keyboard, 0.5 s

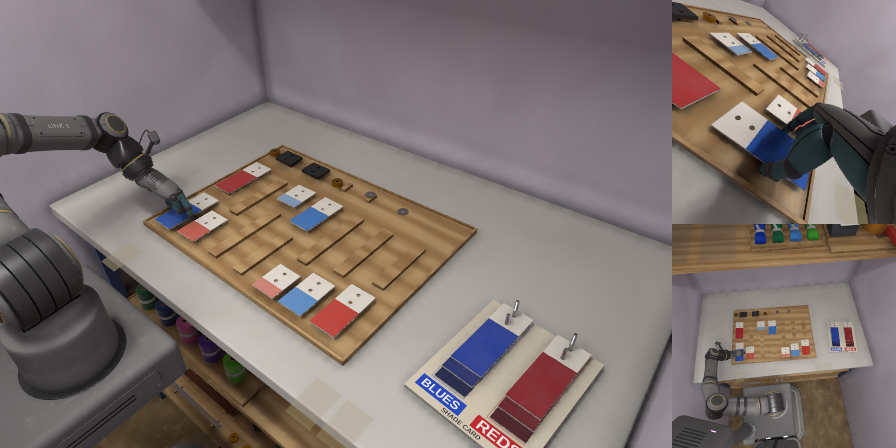R -357 629 861, 16 97 16, 76 -1 -65, 32, tips 13 8 104, 12 69 105, 5 36 56. Base. Camera 651, -2 62 79, 100 4 0

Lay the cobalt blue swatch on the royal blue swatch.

> d44 r57 s28 x15 middle 0 1 -2
